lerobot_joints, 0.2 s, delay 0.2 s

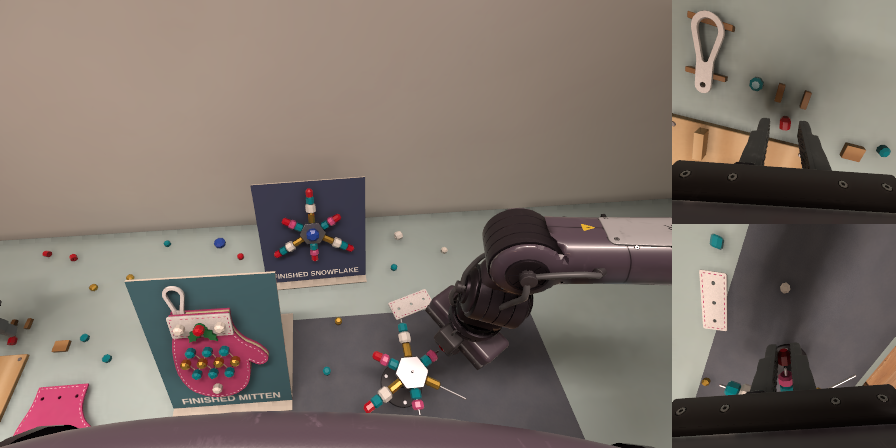R joints 89 54 -115 133 -70 -18 40, 296 -185 916, 0 0 -100, -81 -59 0, 13. L joints 79 82 -122 59 -51 19 -89, 314 684 843, 0 0 -100, 30 -95 0, 30. Torso joints 806. Base. Head 2 54. Camera 127 5 1507, 58 1 -81, 3 -100 0
{"right_j1.pos": 88.8, "right_j2.pos": 54.0, "right_j3.pos": -115.5, "right_j4.pos": 132.8, "right_j5.pos": -70.0, "right_j6.pos": -18.3, "right_j7.pos": 39.5, "right_grip.pos": 12, "left_j1.pos": 79.1, "left_j2.pos": 82.3, "left_j3.pos": -121.7, "left_j4.pos": 58.6, "left_j5.pos": -50.9, "left_j6.pos": 19.2, "left_j7.pos": -89.0, "left_grip.pos": 28, "t1.pos": 806.0, "forward.pos": 0.0, "left.pos": 0.0, "turn_left.pos": 0.0, "pan.pos": 1.6, "tilt.pos": 54.4}

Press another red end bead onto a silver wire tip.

{"right_j1.pos": 88.7, "right_j2.pos": 54.1, "right_j3.pos": -115.5, "right_j4.pos": 132.8, "right_j5.pos": -70.0, "right_j6.pos": -18.3, "right_j7.pos": 39.4, "right_grip.pos": 0, "left_j1.pos": 79.2, "left_j2.pos": 82.3, "left_j3.pos": -121.7, "left_j4.pos": 58.7, "left_j5.pos": -50.9, "left_j6.pos": 19.1, "left_j7.pos": -88.9, "left_grip.pos": 28, "t1.pos": 806.0, "forward.pos": 0.0, "left.pos": 0.0, "turn_left.pos": 0.0, "pan.pos": 1.6, "tilt.pos": 54.4}
